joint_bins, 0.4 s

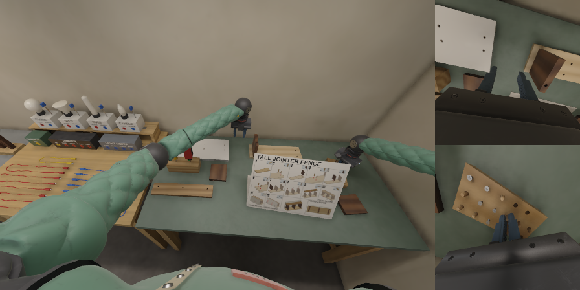R joints 64 64 -97 72 88 -58 -110, 749 -679 48, 0 0 -100, 87 50 0, 6. L joints 54 8 -61 70 -131 96 50, 871 -85 161, 0 0 -100, -1 -100 0, 45. Torso joints 901. Base. Camera 146 -3 859, 67 5 -74, 7 -100 -1

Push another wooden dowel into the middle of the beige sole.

133 134 131 138 125 120 131 0 128 128 128 128 128 128 128 104 128 128 128 128
